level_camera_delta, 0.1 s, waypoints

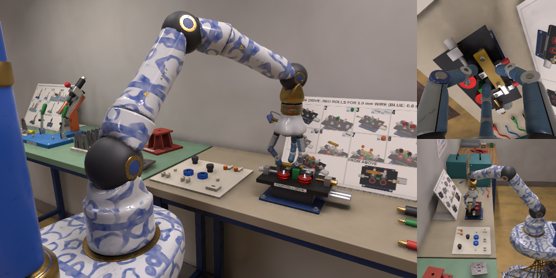R 236 297 824, 2 100 6, 100 -2 -4, 34, tips 0 -25 146, 22 13 146, -22 13 146. Base. Camera 389, 0 26 97, 100 2 0

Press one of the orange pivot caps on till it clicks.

R499491501499501500501t500500500i500500500m499500500 B500500500
